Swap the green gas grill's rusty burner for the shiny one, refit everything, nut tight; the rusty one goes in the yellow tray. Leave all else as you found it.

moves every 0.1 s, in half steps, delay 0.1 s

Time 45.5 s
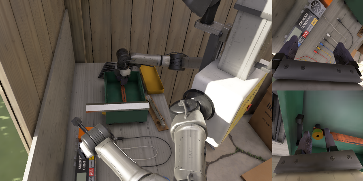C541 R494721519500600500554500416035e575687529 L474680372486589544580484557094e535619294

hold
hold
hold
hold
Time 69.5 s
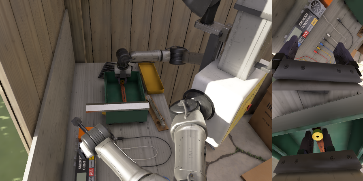C541 R494721519500600500596500527027e575677535 L474680372486589544580484557094e535619294

R500500500500390500500
R500500500500390500500
R498500500500390500500
R498500500500390500500
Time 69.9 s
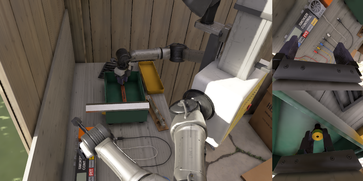C541 R494721519500600500545500589027e574673536 L474680372486589544580484557094e535619294

R498500500500390500500e500492502
R498500500500390500500
R498500500500390500500
R498500500500390500500
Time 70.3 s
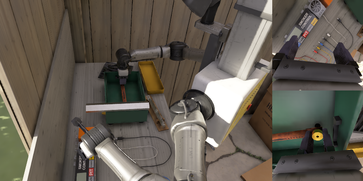C541 R494721519501600500465500594027e574670537 L475680372486589544580484557094e535619294

R498500500500390500500
R498500500500390500500
R498500500500388500500
R500500500498390500500
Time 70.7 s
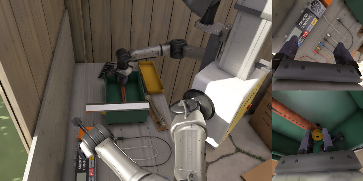C541 R494721519500600500407500537027e573667538 L474680372486589544580484557094e535619294

R500500500500390500500
R500500500500390500500
R500500500500390500500
R500500500500390500500
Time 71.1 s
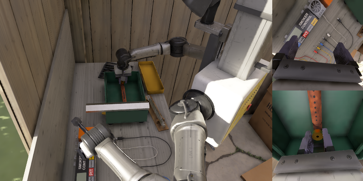C541 R494721519500600500410500457027e573665538 L474680372486589544580484557094e535619294

R500500500500390500500
R500500500500390500500
R500500500500390500500
R500500500500396500500
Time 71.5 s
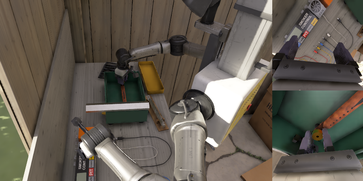C541 R494721519500600500471500404027e573663539 L474680372486589544580484557094e535619294

R500500500500436500500
R500500500500478500500
R500500500500496500500
hold
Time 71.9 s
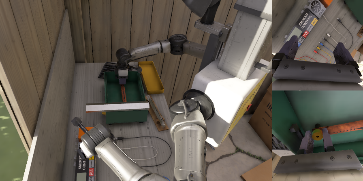C541 R494721519500600500509500400027e573662539 L474680372486589544580484557094e535619294

hold
hold
R500496500
R500492500
R500488500
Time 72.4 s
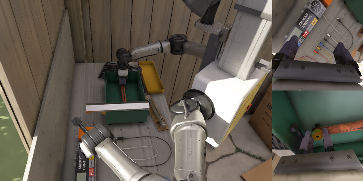C541 R494720519500600500510500400027e573662539 L474680372486589544580484557094e535619294

R500490500
R500494500
hold
hold
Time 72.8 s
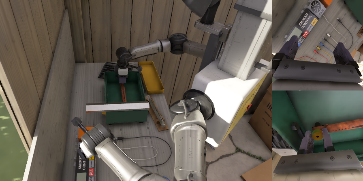C541 R494719519500600500509500400027e573661539 L474680372486589544580484557094e535619294

R500484502
R500464502500502500500
R500436504500506500500
R502414506500510500500
R510406518500512500500
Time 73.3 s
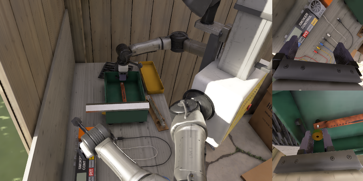C541 R495709520500600500506500400027e574654541 L474680372486589544580484557094e535619294

R520414532500514498500
R534442556500514498500
R545472578500514500500
R553492588500512500500
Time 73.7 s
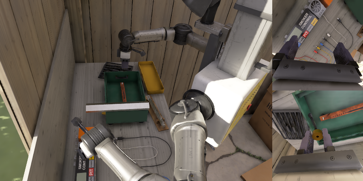C541 R500693529500600500496500400027e582647548 L474680372486589544580484557094e535619294

R553500588500512500500
R551514586500512500500
R547530578500514500500
R534560556500514500500
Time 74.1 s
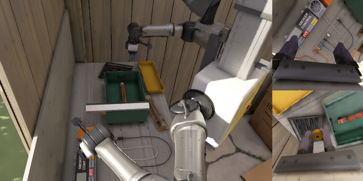C541 R511695548500600500487500401027e594649554 L474680372486589544580484557094e535619294

R520586532500512500500
R508600514500512500500
R504602508502512500500
R504600508502512500500
